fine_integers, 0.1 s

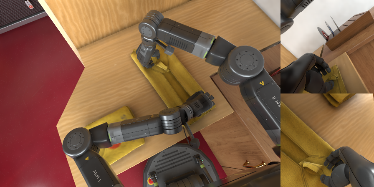R 613 -15 849, 16 -50 -85, -26 81 -53, 23, tips 15 28 124, 21 68 125, 4 64 125, -13 65 122, -29 69 110. L 341 -127 838, 9 -41 -91, -19 89 -42, 22, tips 15 -29 124, 21 -66 125, 4 -67 125, -12 -65 121, -28 -68 110. Base. Camera 245 159 1532, 33 -8 -94, -33 -94 -3
61281,-1474,84908,-4525,29128,-8283,2291,1483,2810,12411,2109,6754,12530,410,6448,12506,-1272,6512,12210,-2881,6928,10965,34105,-12662,83792,-3247,30010,-6664,2238,1506,-2921,12403,2105,-6637,12513,393,-6680,12498,-1217,-6547,12125,-2796,-6789,10954,0,0,0

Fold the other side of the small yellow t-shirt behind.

61176,-1175,85161,-4548,29289,-7834,3055,1463,2344,12432,2106,6931,12515,410,6924,12557,-1213,6986,12205,-2895,7058,10954,34084,-12492,83823,-3310,30561,-4613,2873,1506,-2521,12403,2103,-6878,12499,383,-6801,12486,-1215,-6765,12117,-2745,-7087,10902,-2,-3,-3
